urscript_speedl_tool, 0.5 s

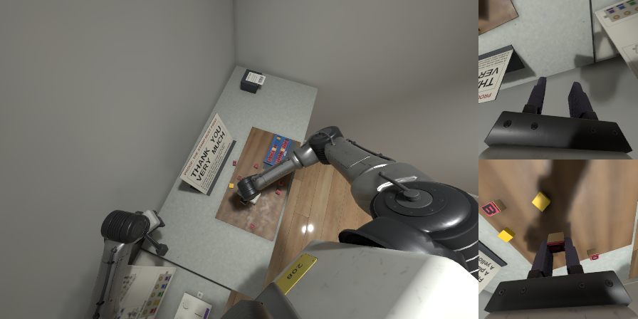R 47 870 143, 6 100 -3, 83 -6 -56, 23. L -299 667 7, 0 100 0, -77 0 -64, 40. Base. Head -40 69. Camera 965, 0 93 36, 100 0 0

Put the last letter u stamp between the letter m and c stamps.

speedl(in_tool([0.259, -0.048, 0.001, -0.06, 0.05, 2.12]), a=5) # right
rq_move(255) # right
speedl(in_tool([0.000, 0.000, 0.000, 0.00, 0.00, 0.00]), a=5) # left
rq_move(146) # left
set_base([0.000, 0.000, 0.000])
set_head([0.00, 0.00])
